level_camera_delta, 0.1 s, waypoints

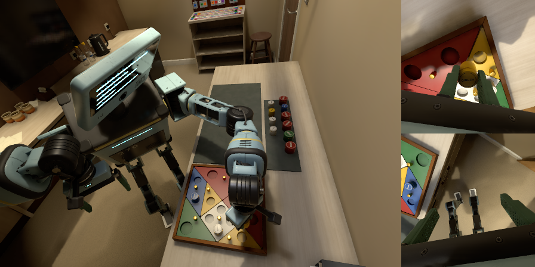R -369 494 271, 0 100 0, -87 0 -49, 110. L 29 657 236, 0 100 1, -74 0 -67, 31. Base. Camera 767, -12 70 70, 98 17 0

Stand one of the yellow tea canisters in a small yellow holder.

R500500500 L487537475499500500491 B500501499
